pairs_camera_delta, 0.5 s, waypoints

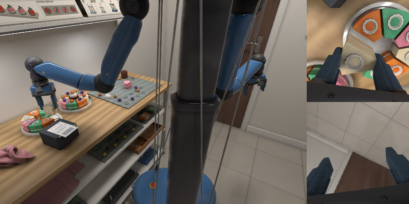R 628 -71 1125, 28 69 67, -96 26 13, 94. L -541 22 932, 0 86 51, -98 11 -18, 54. Base. Camera 603, 0 -86 -51

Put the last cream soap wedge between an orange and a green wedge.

R: position x=+0 y=+0 z=+0 | L: position x=+0 y=+23 z=+12 rotation rx=+0.0 ry=-0.1 rz=+0.1 grip=-8 | base forward=+0 left=+0 turn_left=+0.0
